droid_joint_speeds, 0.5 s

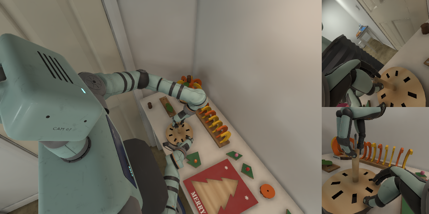R joints 7 -1 -53 78 -14 -36 92, 337 138 35, 7 62 -78, 99 2 10, 42, tips 13 11 104, 18 66 105, 4 66 105. L joints 44 38 -58 82 134 -133 -82, 347 201 114, 0 0 -100, 100 0 0, 12, tips 12 -27 104, 20 -51 105, 5 -53 104. Torso joints 416. Base. Camera 132 -233 936, 17 57 -80, 91 -41 -10

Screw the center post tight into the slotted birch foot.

[0.00, 0.00, 0.00, 0.00, 0.00, -0.01, 0.00, 0.43, -0.001, 0.003, 0.000, 0.000, 0.000, 0.000, 0.000, 0.000, 0.000, -0.22, 0.10, 0.29, 0.06, -0.14, 0.43, 0.35, 0.77, 0.004, 0.016, 0.005, -0.001, -0.013, 0.002, 0.000, -0.012, 0.002, -0.001, 0.000, 0.000, 0.000]
